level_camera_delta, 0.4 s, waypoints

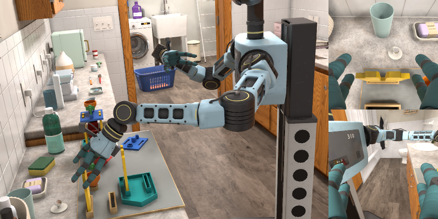R 45 336 1548, 40 7 -91, -92 7 -39, 112, tips 19 -66 131, 19 66 131, -19 66 131, -19 -66 131. L -280 504 955, -68 72 -14, -19 0 98, 98, tips 19 57 131, 19 -57 131, -19 -57 131, -19 57 131. Camera 644, -2 33 94, 100 8 0

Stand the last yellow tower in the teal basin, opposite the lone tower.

R500500500500500500500 L498502499500500500493t500494500i500505500m500506500r500494500
